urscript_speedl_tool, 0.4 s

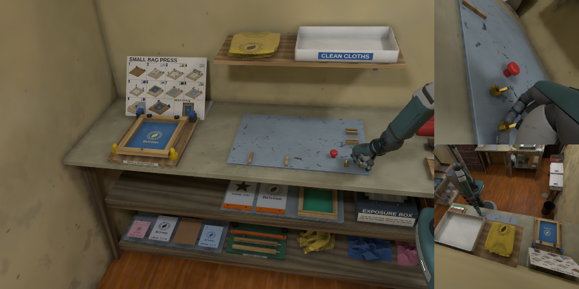R 493 998 1221, 11 99 9, -46 -3 89, 4, tips 18 32 106, 18 58 108, 7 44 71. Base. Camera 1004, -4 57 82, 100 7 0

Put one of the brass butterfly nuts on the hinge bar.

speedl(in_tool([-0.010, 0.009, -0.074, -0.15, -0.04, 0.02]), a=5)
rq_move(255)
set_thumb([-0.001, 0.005, -0.001])
set_index([0.000, -0.002, -0.001])
set_middle([0.000, 0.001, -0.007])
set_base([0.000, 0.000, 0.000])
